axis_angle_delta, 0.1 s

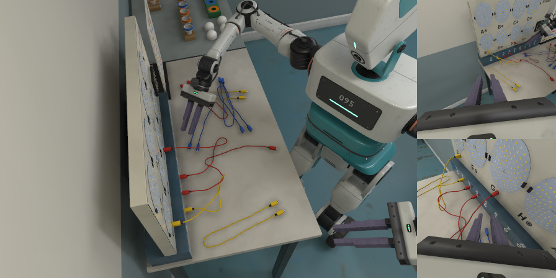R 472 -416 140, 65 20 -73, 29 -96 0, 24. L 464 227 307, 56 -66 -50, -77 -64 0, 24. Base. Camera 829 247 1087, -33 -49 -81, -76 65 -8

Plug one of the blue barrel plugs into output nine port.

right position: -1.9 -0.6 -2.1; rotation: 0.05 -0.12 0.99 11.6
left position: 0.0 0.0 0.0; rotation: 0.83 0.12 0.54 0.1
base: 0.0 0.0 0.0
